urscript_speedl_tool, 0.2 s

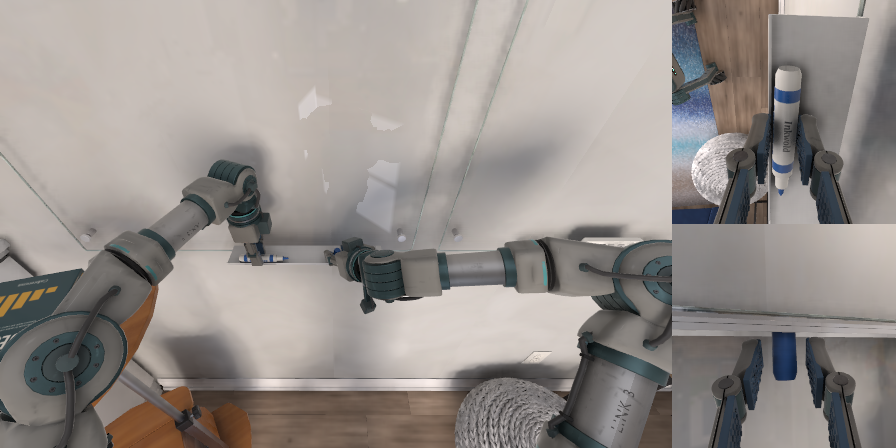R 2 483 441, -36 57 74, -90 -1 -43, 32. L -186 487 438, 0 100 8, 0 -8 100, 19. Base. Camera 1591, 0 66 75, 100 0 0

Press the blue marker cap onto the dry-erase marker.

speedl(in_tool([0.000, 0.000, 0.000, 0.00, 0.00, 0.00]), a=5) # right
rq_move(251) # right
speedl(in_tool([0.001, 0.000, 0.000, 0.00, 0.00, 0.00]), a=5) # left
rq_move(255) # left
set_base([0.000, 0.000, 0.00])
